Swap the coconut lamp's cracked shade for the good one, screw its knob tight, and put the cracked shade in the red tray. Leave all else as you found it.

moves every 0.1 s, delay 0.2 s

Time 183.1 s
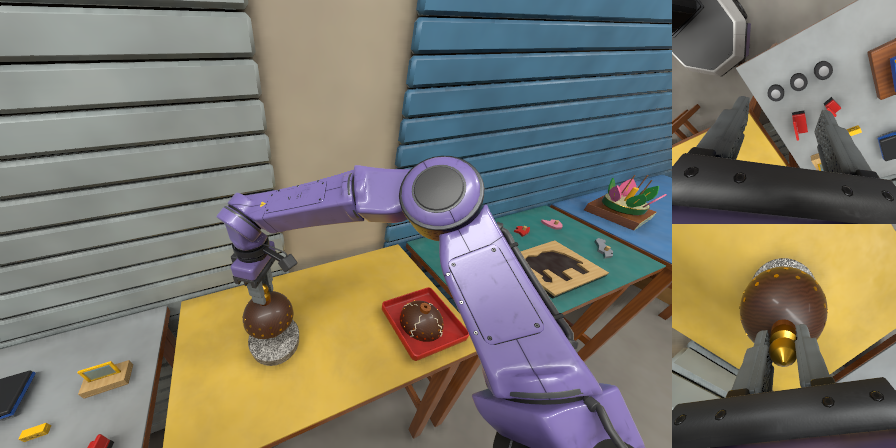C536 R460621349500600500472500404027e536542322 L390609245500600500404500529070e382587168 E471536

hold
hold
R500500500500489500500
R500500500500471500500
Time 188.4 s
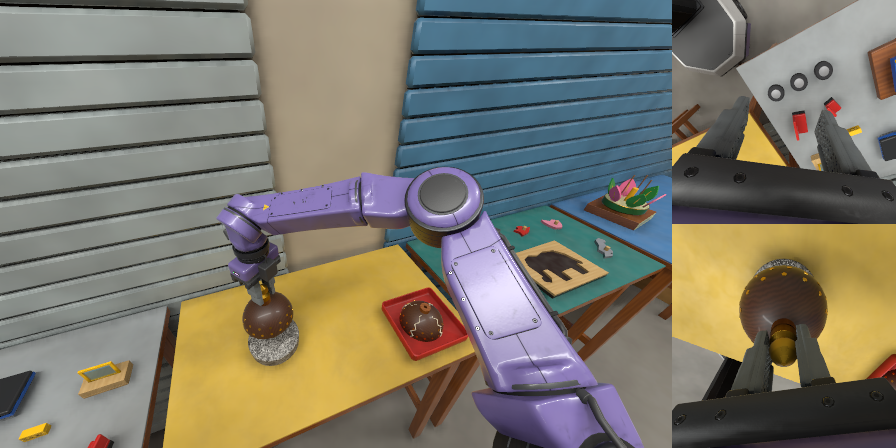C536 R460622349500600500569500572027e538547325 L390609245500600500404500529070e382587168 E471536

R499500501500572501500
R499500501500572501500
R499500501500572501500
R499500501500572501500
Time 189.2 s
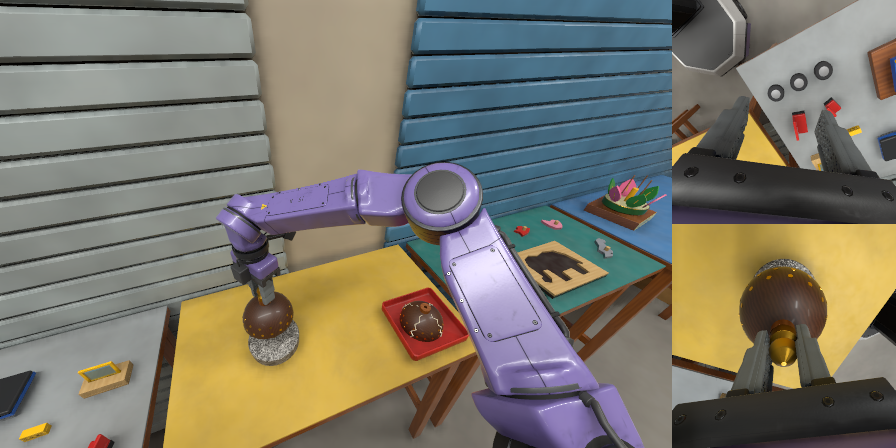C536 R460622349500600500565500424027e536544324 L390609245500600500404500529070e382587168 E471536

R500500501500567500500
R500500501500553500500
R500500500500533500500
hold
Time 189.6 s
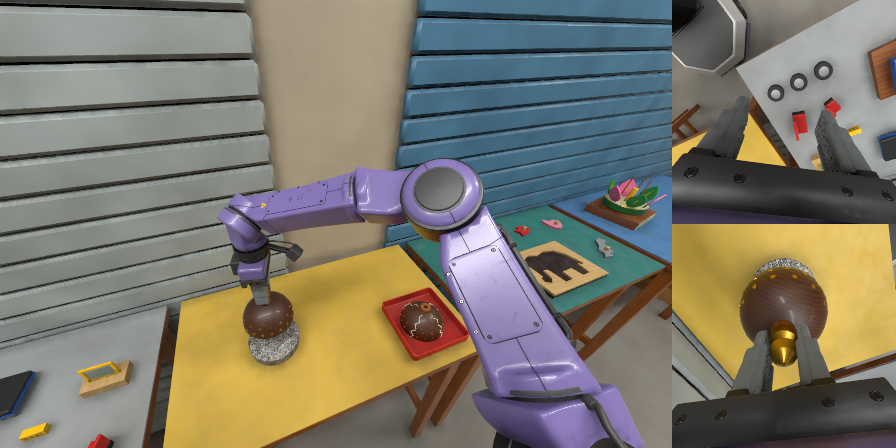C536 R460622349500600500492500400027e536542323 L390609245500600500404500529070e382587168 E471536

hold
hold
hold
R500500500500500500513
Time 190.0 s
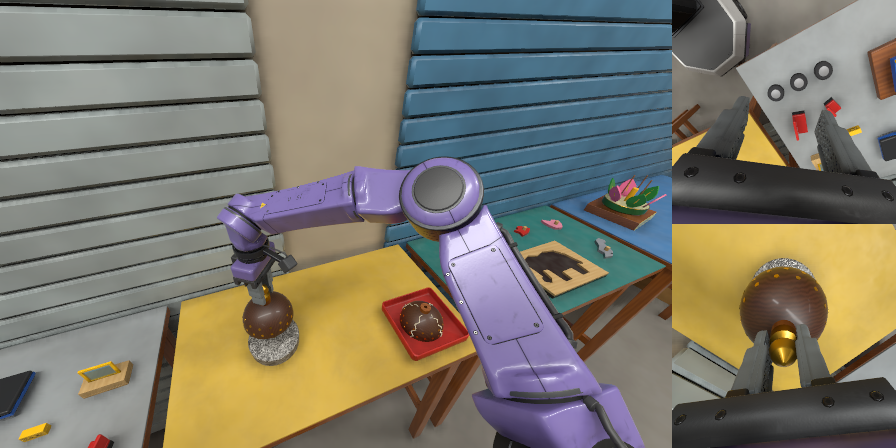C536 R460622349500600500472500404027e536542322 L390609245500600500404500529070e382587168 E471536

hold
hold
hold
R500500500500496500500
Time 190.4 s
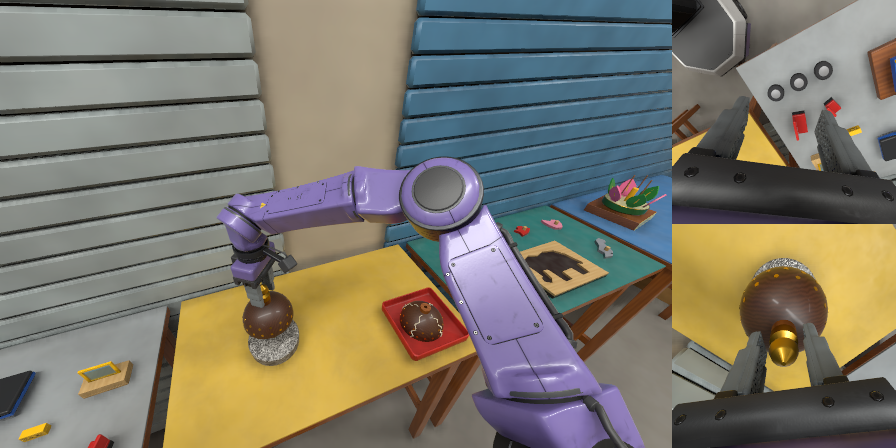C536 R460622349500600500472500404040e536542322 L390609245500600500404500529070e382587168 E471536

R500500500500480500500
R500499500500461500500
R501500500500444500500
R500500500500434500500
R500500500501430500500
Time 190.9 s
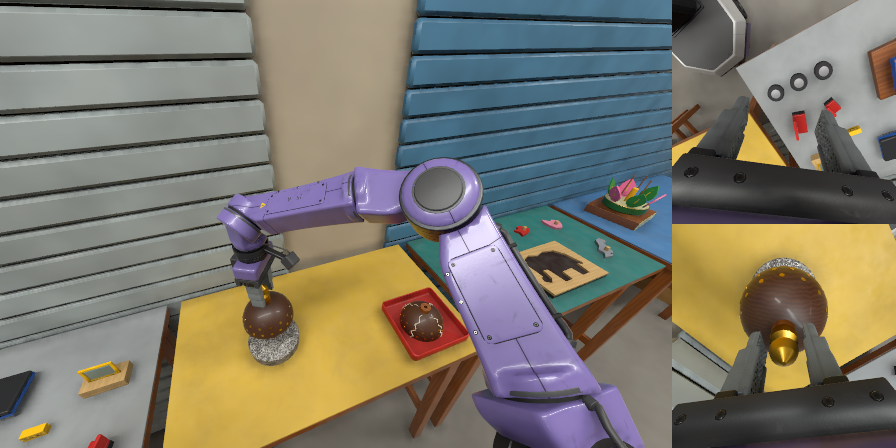C536 R460622349500600500490500400040e536543323 L390609245500600500404500529070e382587168 E471536

R500500500501429500500
R500500500500429500500
R501500500500429500500
R500499500500428500500e501502501
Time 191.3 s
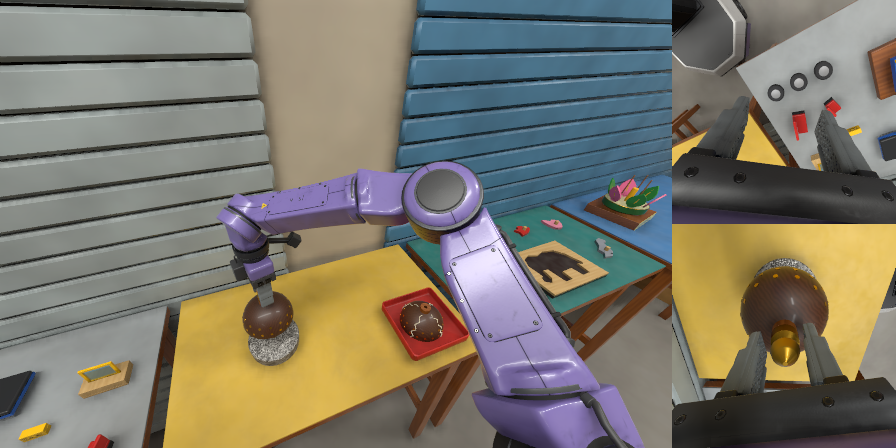C536 R460622349500600500571501429040e537545324 L390609245500600500404500529070e382587168 E471536

R500499500500428500500
R500500500501428500500
R500500500500429500500
R500500500500429500500
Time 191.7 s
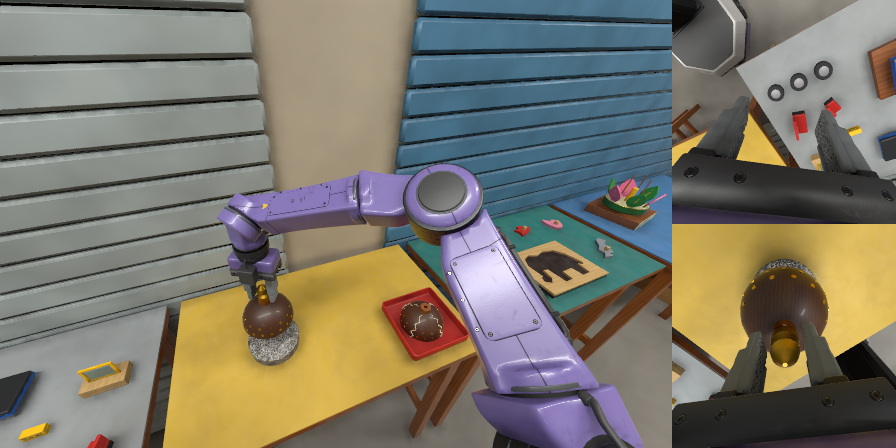C536 R460622349500600500600500505040e537546325 L390609245500600500404500529070e382587168 E471536

R500500500500429500500
R500500500500429500500
R500500500501428500500
R500500500500428500500
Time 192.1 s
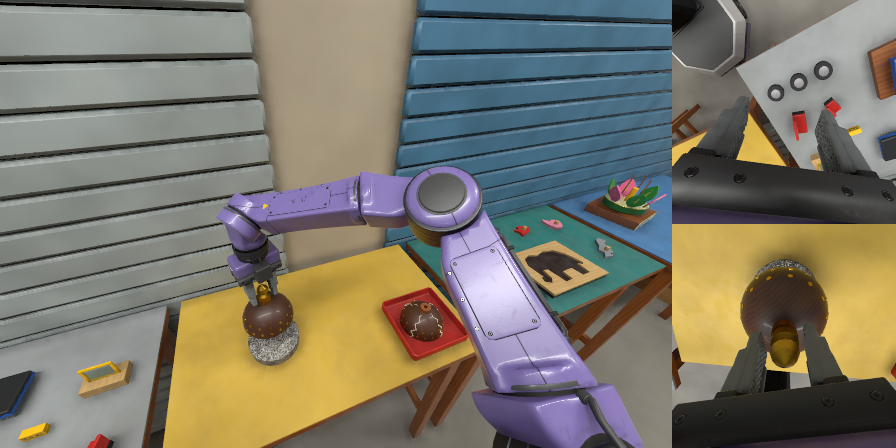C536 R460622349500600500564500577040e538547326 L390609245500600500404500529070e382587168 E471536

R500500500500428500500
R501500500500429500500
R501500500500429500500
R500500500500429500500e500499500
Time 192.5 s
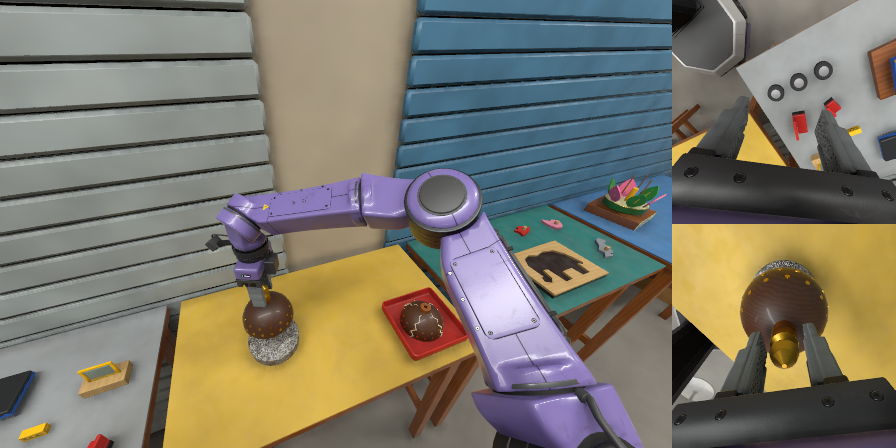C536 R460622349500600500497500600040e538548326 L390609245500600500404500529070e382587168 E471536

R500500500500429500500
R500500500500429500500
R500500500500429500500
R500500500500432500500
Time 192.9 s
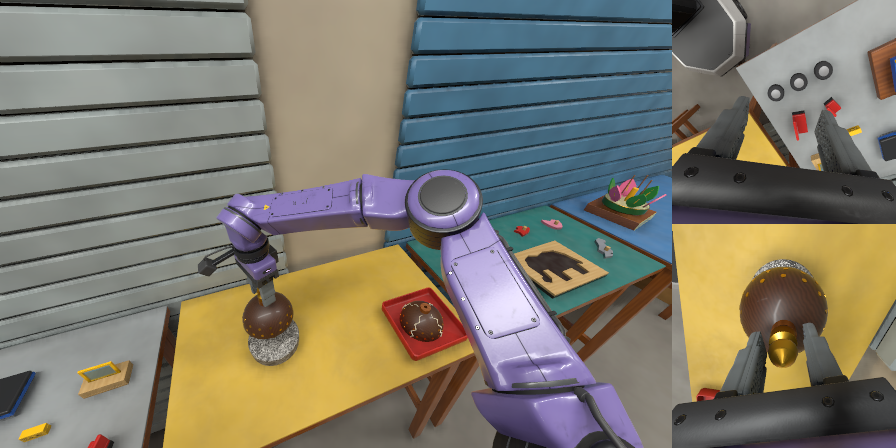C536 R460622349500600500418500557040e539549326 L390609245500600500404500529070e382587168 E471536

R500499500500438500500
R500499500500457500500
R500500500500477500500
hold
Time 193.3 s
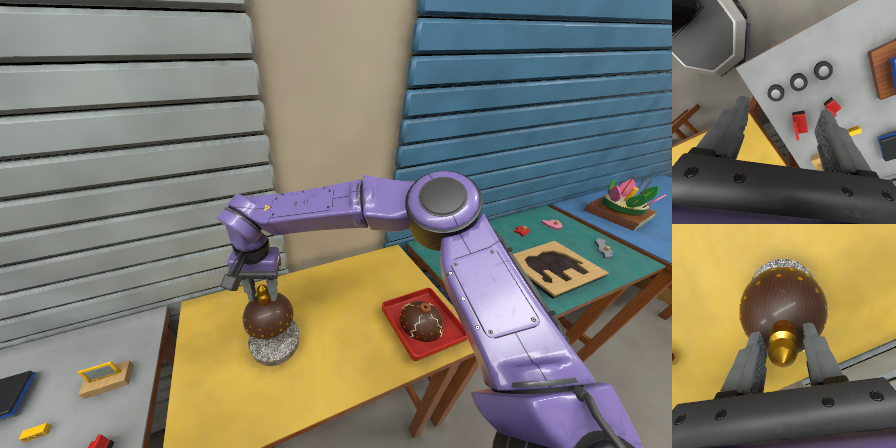C536 R460622349500600500401500484040e539549327 L390609245500600500404500529070e382587168 E471536

R500500500500498500477
hold
hold
hold
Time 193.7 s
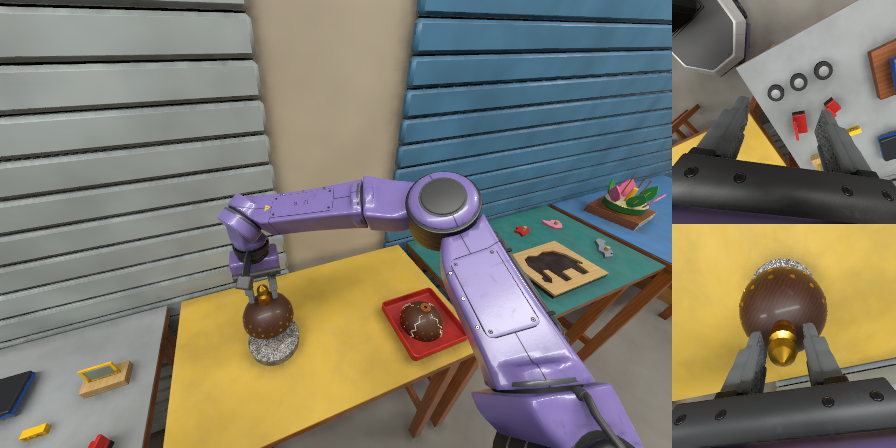C536 R460622349500600500404500472027e539549327 L390609245500600500404500529070e382587168 E471536

R500500499500504500500
R500500499500522500500
R500500499500542500500
R500500499500558500500
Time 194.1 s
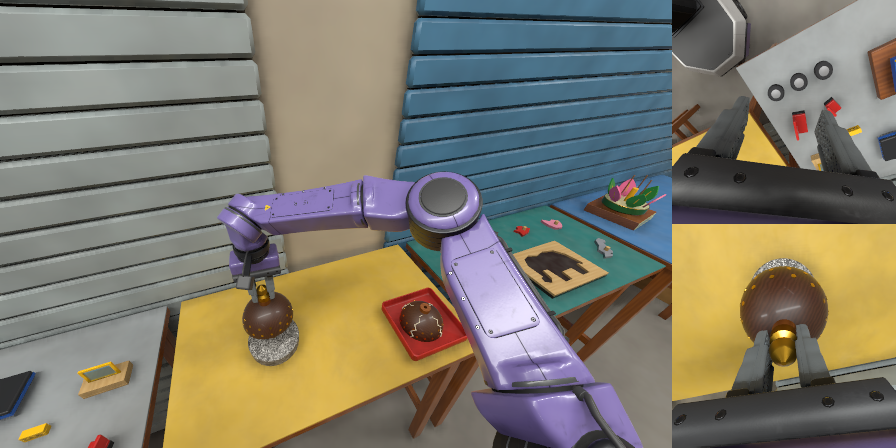C536 R460622349499600500403499474027e539549327 L390609245500600500404500529070e382587168 E471536

R499500499500564500500
R499500499500566500500
R499500499500566500500e497496497
R499501499500566500500
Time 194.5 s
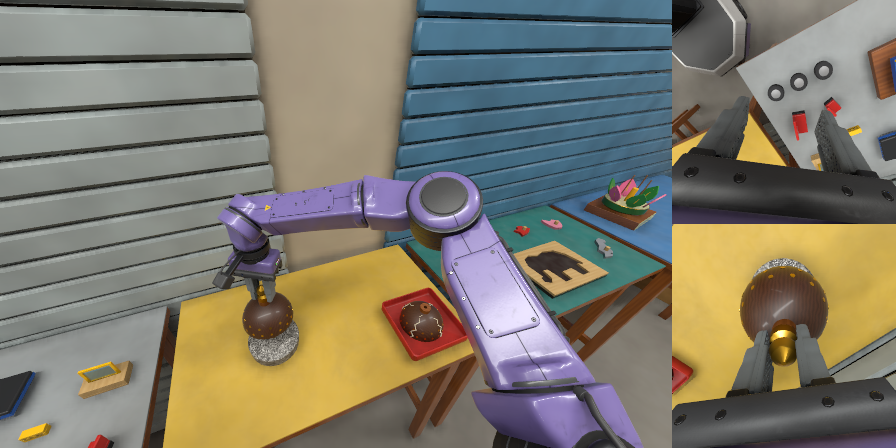C536 R460622349500600500407499537027e539549327 L390609245500600500404500529070e382587168 E471536

R499501500500566500500
R499501500500566500500
R499501500500566500500
R498501500499566500500
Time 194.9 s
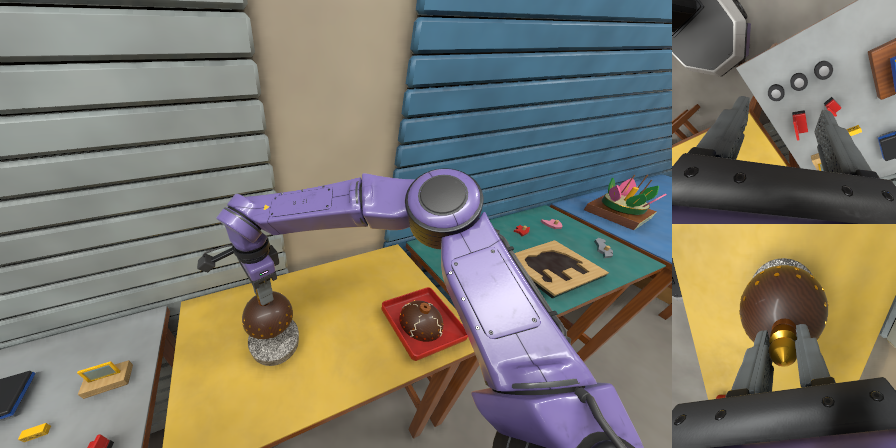C536 R460622349500600500459500591027e538548326 L390609245500600500404500529070e382587168 E471536

R498501500500566501500
R498501500500566501500
R498501501500566501500
R498502501500566501500e498496498
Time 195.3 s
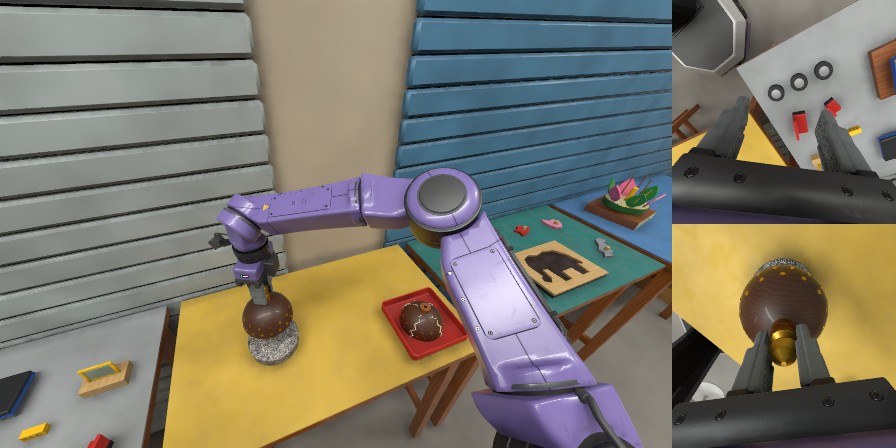C536 R460622349500600500534500594027e538547326 L390609245500600500404500529070e382587168 E471536

R498502501500566501500
R499502501500566501500
R499502501500566501500
R499502501500566501500
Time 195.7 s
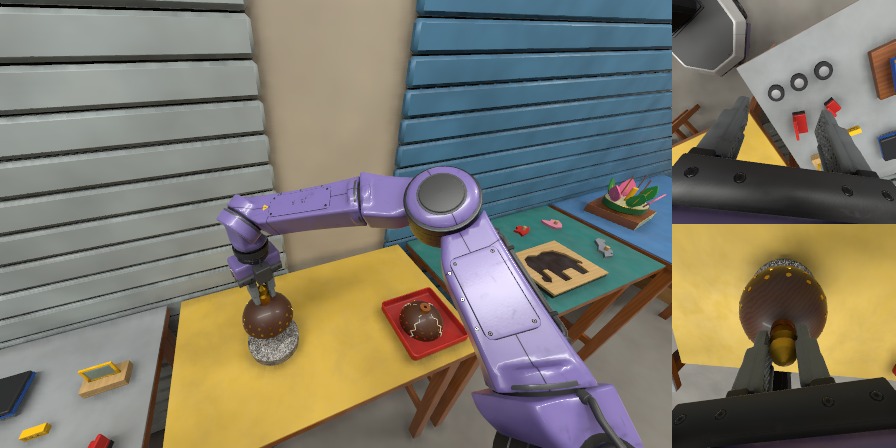C536 R460622349500600500590500545027e537546325 L390609245500600500404500529070e382587168 E471536

R499502501499566501500
R499502501499566501500
R499502501500565501500
R499502501500557500500e497497497
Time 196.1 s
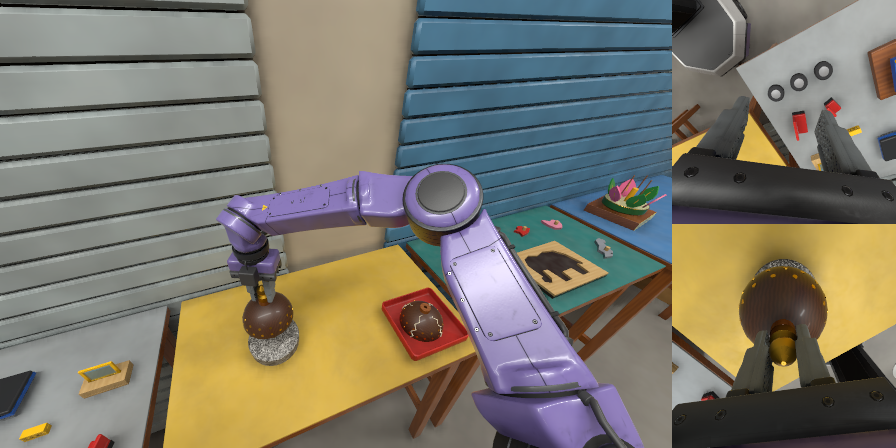C536 R460622349500600500595500470027e537546325 L390609245500600500404500529070e382587168 E471536

R500502501500548500500
R500502501500541500500
R500502501500538500500
R500503501500537500500
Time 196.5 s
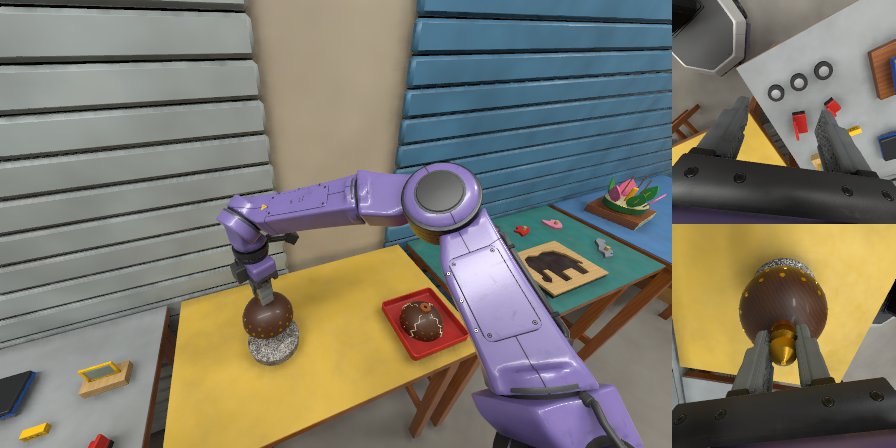C536 R460622349500600500559500419027e537544324 L390609245500600500404500529070e382587168 E471536

R500503501500537500500
R501502501500537500500
R501502501500538500500
R501502501500538500500e498496497
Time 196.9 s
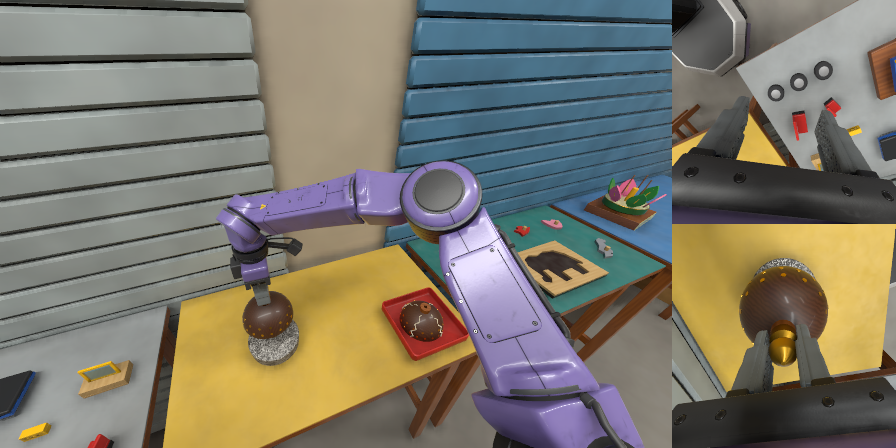C536 R460622349500600500521500402027e536544323 L390609245500600500404500529070e382587168 E471536

R501502500500536500500
R500502500500525500500
R500502500500514500500
hold
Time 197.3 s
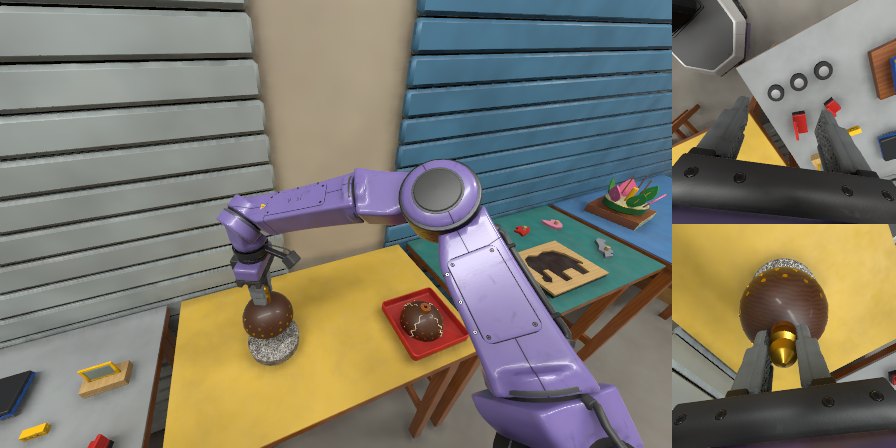C536 R460622349500600500480500402027e535543323 L390609245500600500404500529070e382587168 E471536

hold
hold
R500502500500501500519
hold
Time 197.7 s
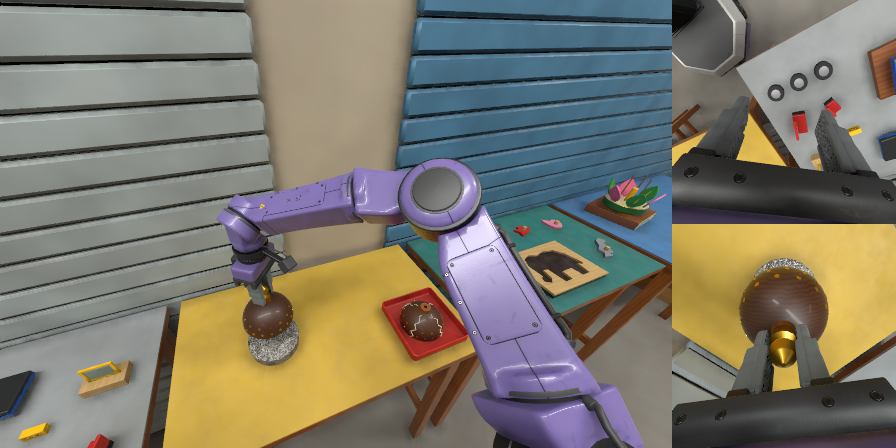C536 R460622349500600500473500404026e535543322 L390609245500600500404500529070e382587168 E471536

hold
hold
R501498500
R501489500
R501478500500500500506
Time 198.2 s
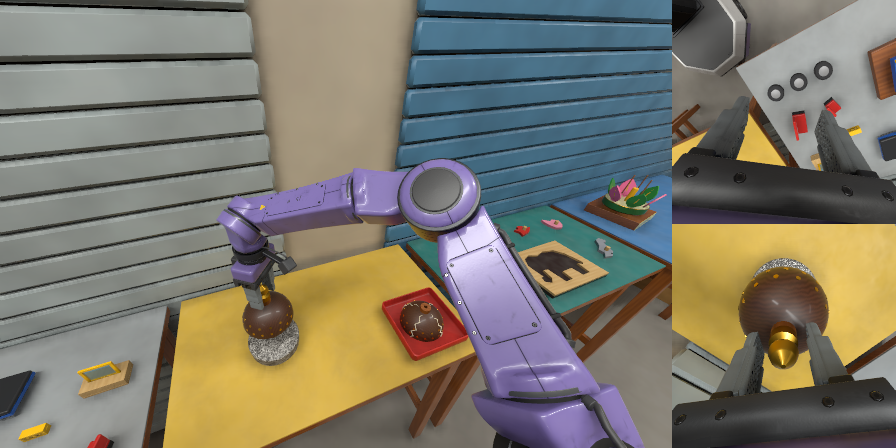C536 R460623349500600500472500404045e535543322 L390609245500600500404500529070e382587168 E471536

R500462500
R502450501500500500507
R512446504
R524450508500500500506
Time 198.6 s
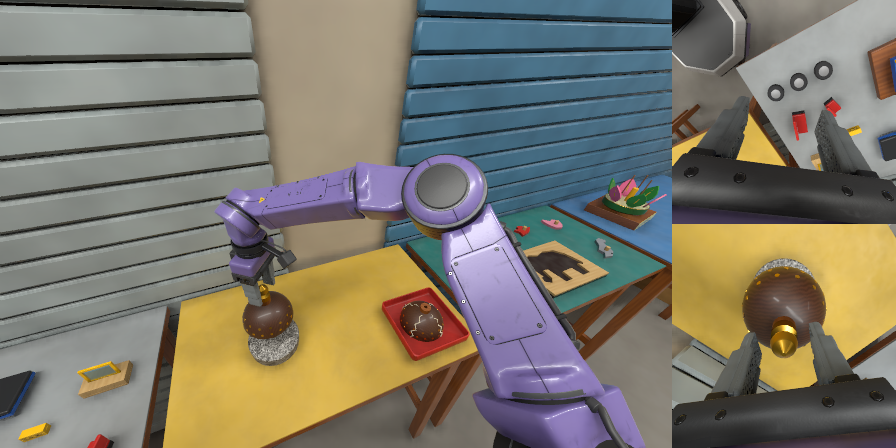C536 R460615349500600500472500404059e537539320 L390609245500600500404500529070e382587168 E471536

R538465513
R547480517500500500504
R548492518
R543497516
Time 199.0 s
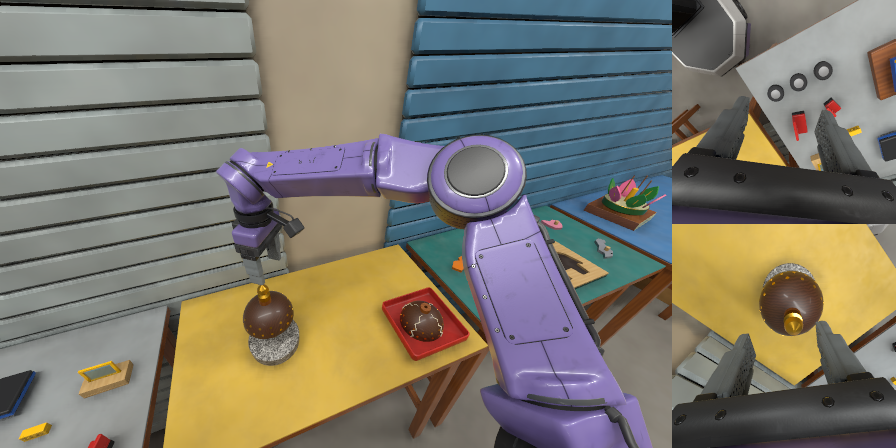C536 R468600352500600500472500404069e546533318 L390609245500600500404500529070e382587168 E471536

R532498511
R522499507
R512499504
hold
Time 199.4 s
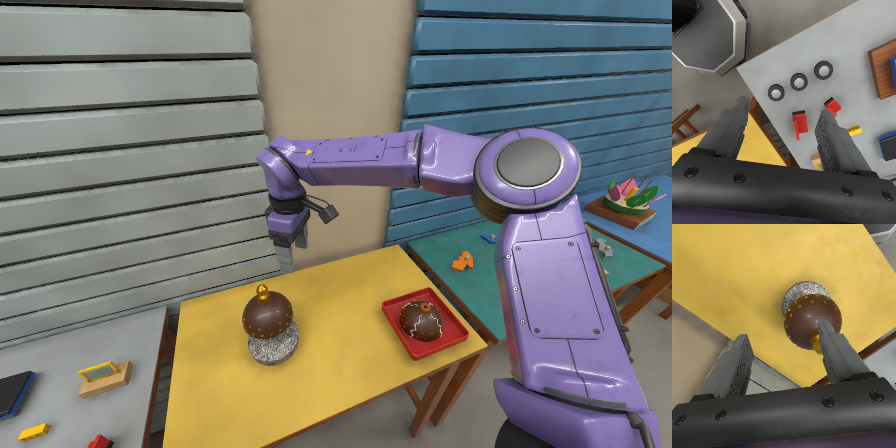C536 R481598356499600500472500404068e555533318 L390609245500600500404500529070e382587168 E471536

hold
hold
hold
hold
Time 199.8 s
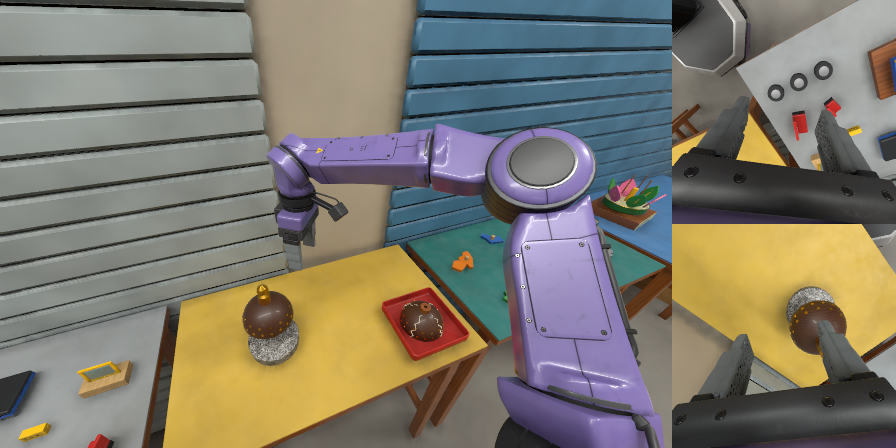C536 R484598357500600500472500404068e557532318 L390609245500600500404500529070e382587168 E471536

hold
hold
hold
hold
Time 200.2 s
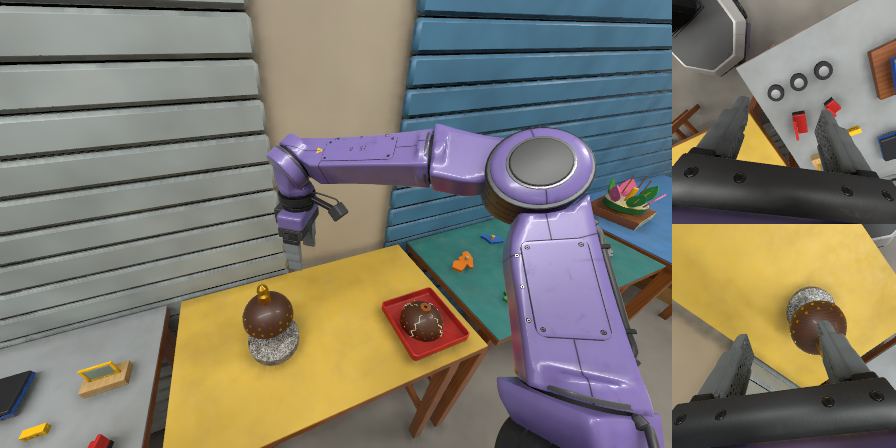C536 R484598357500600500472500404068e557532318 L390609245500600500404500529070e382587168 E471536

hold
hold
hold
hold
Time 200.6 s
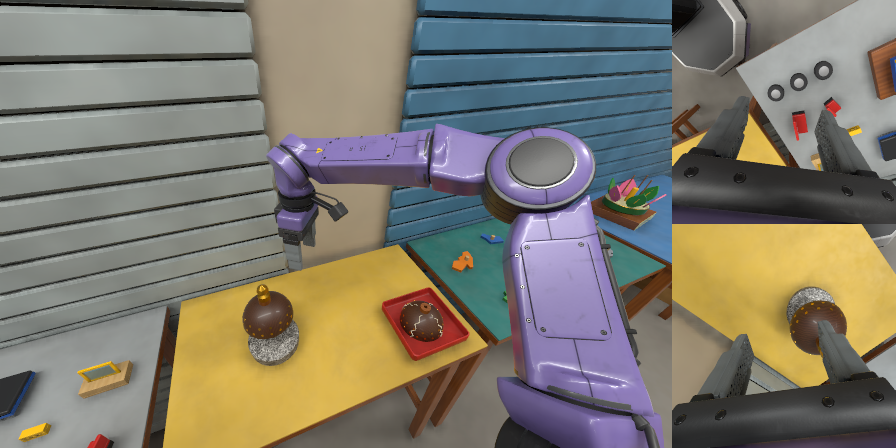C536 R484598357500600500472500404068e557532318 L390609245500600500404500529070e382587168 E471536

done
